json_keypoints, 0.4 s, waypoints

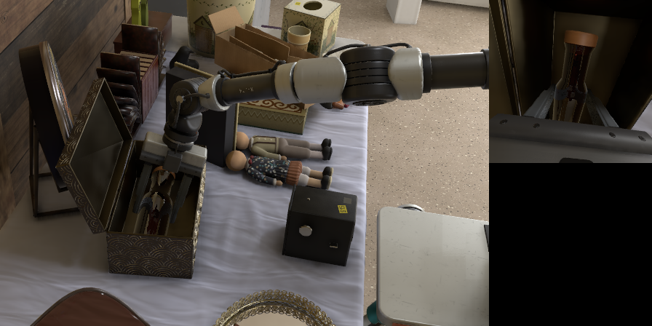R 762 44 37, 23 22 -95, -96 -12 -26, 68. Camera 463 1120 988, 9 -80 -59, -99 -16 7
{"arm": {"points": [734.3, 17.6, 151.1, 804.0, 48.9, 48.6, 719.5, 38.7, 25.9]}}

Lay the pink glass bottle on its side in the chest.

{"arm": {"points": [734.3, 17.5, 142.1, 811.2, 49.7, 41.6, 712.3, 37.7, 14.9]}}
